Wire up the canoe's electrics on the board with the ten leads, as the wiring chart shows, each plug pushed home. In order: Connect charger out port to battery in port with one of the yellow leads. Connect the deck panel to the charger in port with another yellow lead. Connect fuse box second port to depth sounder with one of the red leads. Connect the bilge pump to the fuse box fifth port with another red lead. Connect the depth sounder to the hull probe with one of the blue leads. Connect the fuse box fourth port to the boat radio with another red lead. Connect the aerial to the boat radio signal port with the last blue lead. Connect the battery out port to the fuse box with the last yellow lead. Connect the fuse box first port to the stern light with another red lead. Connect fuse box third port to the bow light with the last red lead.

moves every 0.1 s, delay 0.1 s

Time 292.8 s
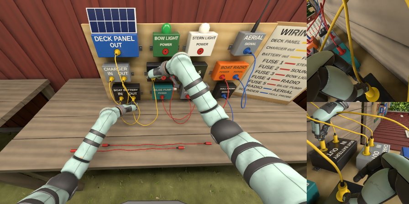C544 R502575383498568573400500497014t513521604i513558605m506536562e562579303 L469618380496528596400490498000t514466603i514454604m505463559e424612272 E500536

L499499505501500486500t503474486i505526485e498499501
L498499503501500486500t503476488i505523487m500500498
L498499503500499489500t502478490i504521489m500500498
L499499503500499494500t502480491i504520490m500500498
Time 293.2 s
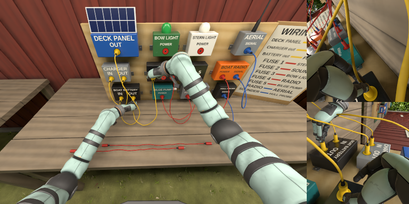C544 R502575383498569573400500497014t513521604i513558605m506536562e562579302 L469618381500528596400507498000t514466603i514454604m505463556e423612271 E500536

Lt502481492i504519491m500500498
Lt502482492i504518492m500499498
hold
Lt501483493i503516493
L500498503500500503500t501484493
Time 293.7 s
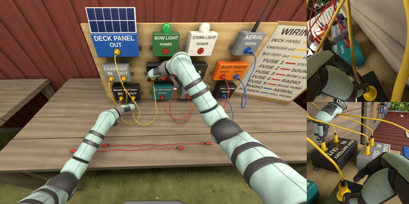C544 R502575383498569573400500497014t513521604i513558605m506536562e562579302 L469618381501528596401512498000t513467603i514455604m505462553e423612270 E500536

L500498504500500508500t502484494i503515494
L500499505500500513500t501485494i502514494
L500499506500500515500
L499499507500500511500t501485494
